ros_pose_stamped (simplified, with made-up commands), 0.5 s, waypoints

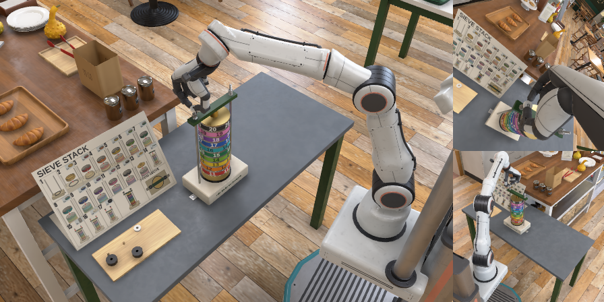R 660 165 395, -15 0 -99, 97 -20 -15, 6, tips 24 47 155, 25 86 156, 9 63 94, -14 60 84, -30 58 76. Base. Camera 7 1006 1303, 38 -59 -72, -84 -54 0
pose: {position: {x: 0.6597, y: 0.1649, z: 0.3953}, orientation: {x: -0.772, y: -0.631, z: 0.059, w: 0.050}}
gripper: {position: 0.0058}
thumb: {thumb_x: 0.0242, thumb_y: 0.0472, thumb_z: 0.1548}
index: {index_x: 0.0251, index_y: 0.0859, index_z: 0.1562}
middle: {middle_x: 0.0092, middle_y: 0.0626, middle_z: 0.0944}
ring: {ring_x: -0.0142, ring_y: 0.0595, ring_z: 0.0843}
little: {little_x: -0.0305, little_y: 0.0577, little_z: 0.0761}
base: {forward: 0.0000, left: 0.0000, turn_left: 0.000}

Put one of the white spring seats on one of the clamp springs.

pose: {position: {x: 0.6589, y: 0.1646, z: 0.3805}, orientation: {x: -0.770, y: -0.633, z: 0.060, w: 0.050}}
gripper: {position: 0.0029}
thumb: {thumb_x: 0.0242, thumb_y: 0.0487, thumb_z: 0.1543}
index: {index_x: 0.0251, index_y: 0.0839, index_z: 0.1553}
middle: {middle_x: 0.0092, middle_y: 0.0626, middle_z: 0.0937}
ring: {ring_x: -0.0143, ring_y: 0.0596, ring_z: 0.0844}
little: {little_x: -0.0304, little_y: 0.0580, little_z: 0.0759}
